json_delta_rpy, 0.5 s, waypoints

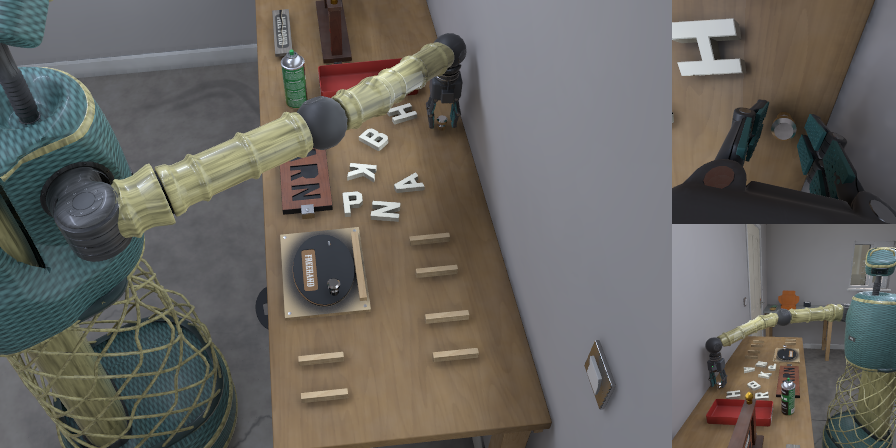R 1046 -115 39, -1 0 -100, 86 -51 -1, 50. Camera 7 -1323 1470, 31 56 -77, 85 -53 -4

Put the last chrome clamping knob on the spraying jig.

{"arm": {"position": {"x": -0.2, "y": 0.3, "z": -1.6}, "rotation": {"roll": 0.0, "pitch": -0.3, "yaw": 0.0}, "grip": 0.08}}
